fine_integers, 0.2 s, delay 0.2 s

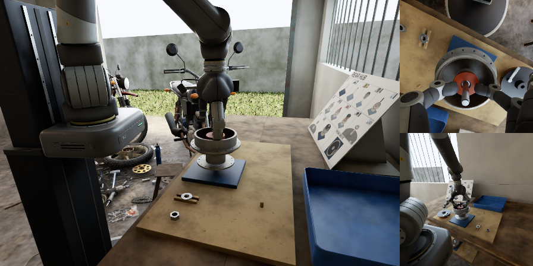R 431 1 135, 0 0 -100, -18 98 0, 30, tips 0 -28 157, 30 125 157, 0 25 159, -30 125 157. Camera 475 -635 361, -13 93 -33, 99 13 -3
43129,102,13475,-2793,31248,4,2952,0,-2763,15701,3034,12454,15711,0,2519,15874,-3034,12476,15660

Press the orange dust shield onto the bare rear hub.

43101,122,11161,-2820,31280,32,1315,0,-1960,15408,3034,11854,16211,0,1295,15367,-3034,11776,16260
